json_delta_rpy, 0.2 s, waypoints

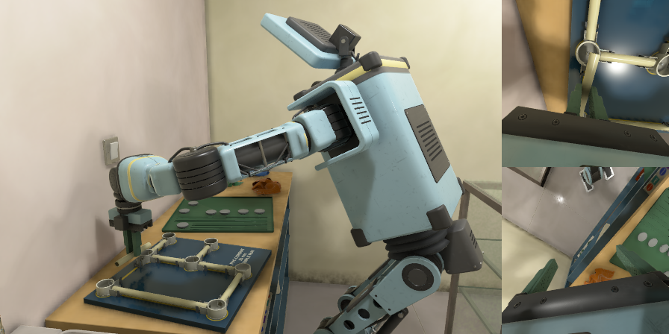R 323 -298 1006, 0 0 -100, 27 96 0, 110. L 507 515 797, -1 1 -100, -98 -20 1, 15. Base. Camera -297 1074 1249, 57 -79 -23, -82 -58 -2

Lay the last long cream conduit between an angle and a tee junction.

{"right": {"position": {"x": 0.2, "y": -0.1, "z": -0.1}}, "left": {"position": {"x": -8.1, "y": 24.9, "z": -6.0}, "rotation": {"roll": 0.0, "pitch": 0.0, "yaw": 4.5}, "grip": 0.06}}
